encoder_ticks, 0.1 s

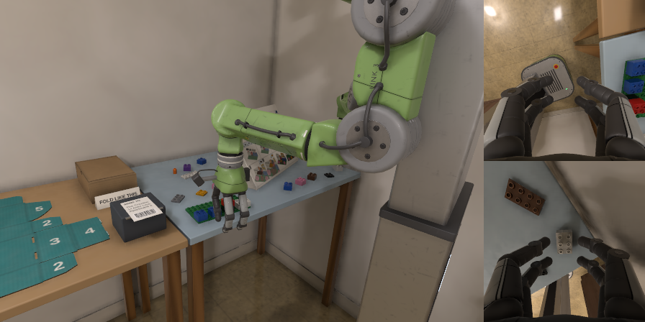R joints 59 5 34 46 147 104 -136, 314 -583 58, 0 0 -100, -71 -70 0, 42, tips 19 -29 146, 18 29 147, -18 29 146, -18 -29 147. L joints 0 -52 39 104 144 111 -60, 253 195 88, 0 0 -100, 91 -41 0, 36, tips 19 26 147, 18 -26 146, -18 -26 146, -18 26 147. Torso joints 837. Base. Camera -177 641 467, 62 -71 -34, -74 -67 3
2715,2107,2436,2576,3724,3230,502,42,19,-29,146,18,29,147,-18,29,146,-18,-29,147,2043,1458,2492,3234,3684,3315,1364,36,19,26,147,18,-26,146,-18,-26,146,-18,26,147,837,0,0,2048

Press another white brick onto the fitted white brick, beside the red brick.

2717,2118,2412,2568,3743,3196,510,42,19,-29,146,18,29,146,-18,28,146,-18,-29,147,2043,1458,2492,3234,3684,3315,1364,36,19,26,147,18,-26,146,-18,-26,147,-18,26,147,837,0,0,2048
